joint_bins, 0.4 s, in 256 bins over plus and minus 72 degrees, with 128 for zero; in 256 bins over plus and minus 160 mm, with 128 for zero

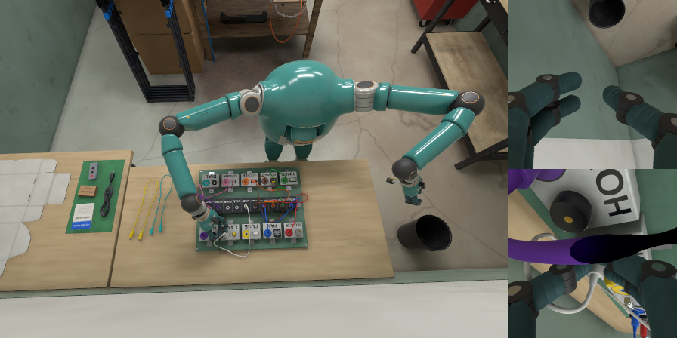R joints 66 92 -58 95 111 -47 -149, 550 -376 883, 38 37 -85, -90 36 -24, 1, tips 0 -9 143, 12 0 143, -12 18 147. L joints 135 89 -115 124 75 -98 26, 448 421 1018, 19 61 -77, -87 46 15, 18, tips 0 18 145, 12 -17 146, -12 -18 147. Torso joints 435. Base. Camera 690 -234 1951, -38 1 -93, 3 100 -1

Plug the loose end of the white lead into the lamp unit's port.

128 128 128 128 128 128 128 37 128 123 129 128 136 130 128 126 128 128 128 128 128 128 128 128 37 128 128 128 128 128 128 128 128 128 128 128 128 128
